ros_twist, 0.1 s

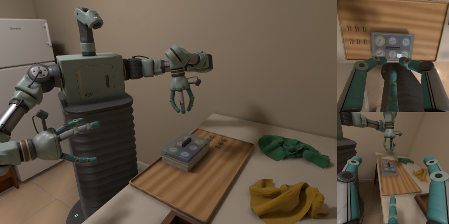R 472 -124 1065, -14 99 -7, 96 11 -27, 142, tips 0 -82 147, 71 41 147, -71 41 147. L 385 299 1038, 21 5 -98, 82 -56 15, 34, tips 0 25 146, 21 -12 147, -22 -12 146. Base. Camera 1115 -216 1384, -80 48 -37, 52 86 -1

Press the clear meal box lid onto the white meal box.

finished: true
